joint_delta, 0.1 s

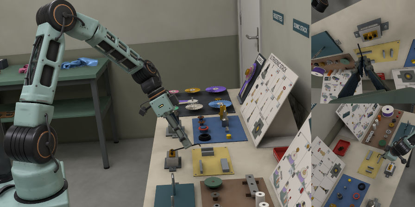R joints -50 25 -25 112 -30 40 72, 512 120 92, 34 -37 -86, 40 89 -21, 3. Torso joints 273. Base. Camera 131 -1048 646, 23 92 -31, 96 -27 -10

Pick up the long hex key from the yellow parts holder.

R407614492398475703572497
